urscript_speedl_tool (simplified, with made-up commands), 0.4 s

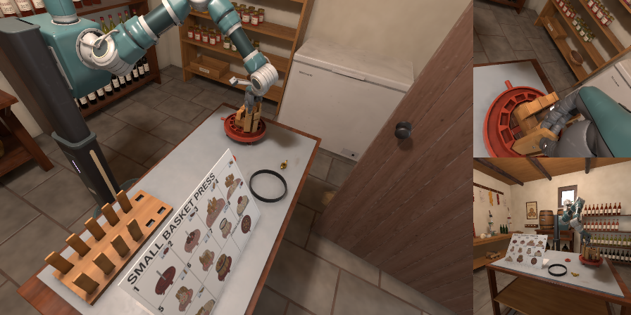R 100 549 814, 1 100 0, -9 0 100, 6, tips 16 35 124, 24 56 126, 7 56 125, -10 43 56, -22 42 51. Base. Camera 1549, 6 72 69, 100 -8 0

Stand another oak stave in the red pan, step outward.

speedl(in_tool([0.001, 0.001, 0.013, 0.00, 0.00, 0.00]), a=5)
rq_move(255)
set_thumb([0.000, 0.000, 0.000])
set_index([0.000, 0.000, 0.000])
set_middle([0.000, 0.000, 0.000])
set_ring([0.000, 0.000, 0.000])
set_little([0.000, 0.000, 0.000])
set_base([0.000, 0.000, 0.000])
